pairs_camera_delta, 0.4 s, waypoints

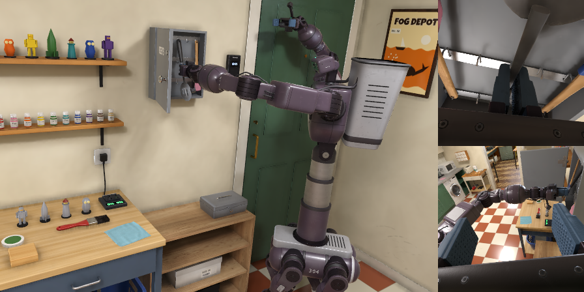R 351 -683 2062, -65 22 -73, -76 -24 61, 94. L -188 -408 1947, -50 -35 79, -86 11 -50, 8. Camera 1043, 7 -95 -29

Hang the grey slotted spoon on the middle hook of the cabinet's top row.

R: position x=+0 y=+0 z=+0 | L: position x=-14 y=+2 z=+20 rotation rx=+7.7 ry=-0.9 rz=+5.1 grip=-8
